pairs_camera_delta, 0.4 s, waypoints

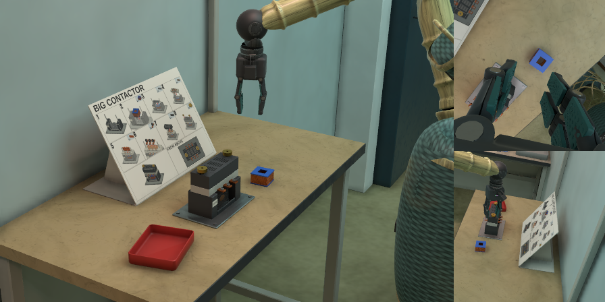R 67 -128 2042, -1 91 41, 99 5 -10, 46. Camera 937, 1 -92 -40

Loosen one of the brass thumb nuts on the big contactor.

position x=-48 y=+26 z=-79 rotation rx=-0.5 ry=+24.7 rz=+11.0
